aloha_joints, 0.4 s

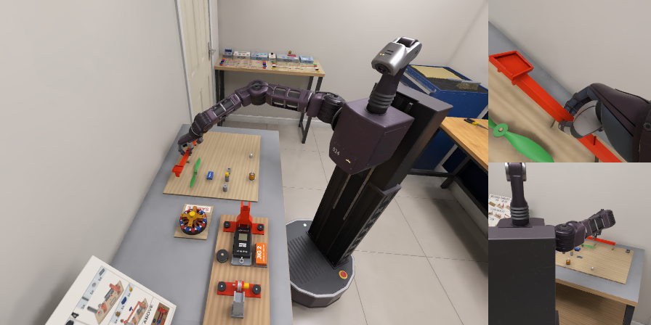R joints 95 53 -122 62 74 -40 55, 609 -444 923, 0 0 -100, 86 -51 0, 12, tips 13 26 104, 19 51 105, 5 50 106, -8 34 48, -18 34 44. Torso joints 685. Base. Camera 749 408 1614, -35 -66 -66, -90 43 4
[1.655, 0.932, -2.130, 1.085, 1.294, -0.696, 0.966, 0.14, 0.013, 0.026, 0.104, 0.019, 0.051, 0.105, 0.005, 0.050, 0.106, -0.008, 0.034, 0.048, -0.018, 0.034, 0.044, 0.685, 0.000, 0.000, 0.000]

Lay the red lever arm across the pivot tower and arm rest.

[1.754, 0.864, -2.158, 1.328, 1.136, -0.863, 1.280, 0.00, 0.014, 0.038, 0.101, 0.019, 0.047, 0.104, 0.005, 0.043, 0.102, -0.008, 0.035, 0.048, -0.018, 0.034, 0.044, 0.685, 0.000, 0.000, 0.000]
